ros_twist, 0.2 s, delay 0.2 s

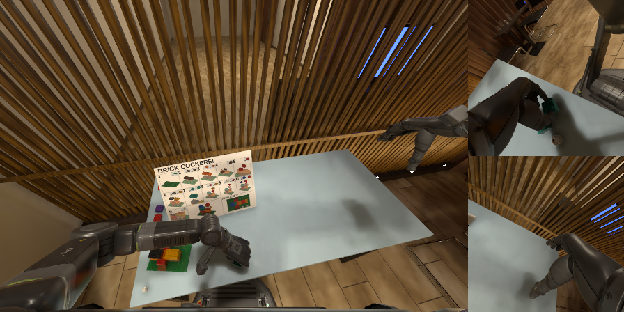R 394 -470 444, 0 0 -100, 100 0 0, 96, tips 15 -12 123, 21 106 124, 4 106 125, -13 107 122, -28 104 102. L 201 -18 38, 0 0 -100, 35 94 0, 13, tips 15 -28 124, 17 -68 125, 7 -43 71, -10 -40 63, -21 -39 57. Base. Head 0 46. Camera 71 -3 759, 70 0 -72, 0 -100 0

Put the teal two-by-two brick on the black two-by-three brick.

right_twist: {linear: {x: 0.000, y: 0.000, z: 0.000}, angular: {x: 0.00, y: 0.00, z: 0.00}}
right_gripper: {position: 0.096}
right_thumb: {thumb_x: 0.000, thumb_y: 0.000, thumb_z: 0.000}
right_index: {index_x: 0.000, index_y: 0.000, index_z: 0.000}
right_middle: {middle_x: 0.000, middle_y: 0.000, middle_z: 0.000}
right_ring: {ring_x: 0.000, ring_y: 0.000, ring_z: 0.000}
right_little: {little_x: 0.000, little_y: 0.000, little_z: 0.000}
left_twist: {linear: {x: 0.020, y: 0.202, z: 0.080}, angular: {x: -0.06, y: 0.15, z: 0.19}}
left_gripper: {position: 0.000}
left_thumb: {thumb_x: -0.001, thumb_y: 0.019, thumb_z: 0.018}
left_index: {index_x: -0.007, index_y: -0.020, index_z: 0.020}
left_middle: {middle_x: 0.000, middle_y: 0.000, middle_z: -0.009}
left_ring: {ring_x: 0.000, ring_y: 0.000, ring_z: -0.009}
left_little: {little_x: -0.002, little_y: 0.001, little_z: -0.008}
cmd_vel: {linear: {x: 0.000, y: 0.000}, angular: {z: 0.00}}
head: {pan: 0.00, tilt: 0.00}
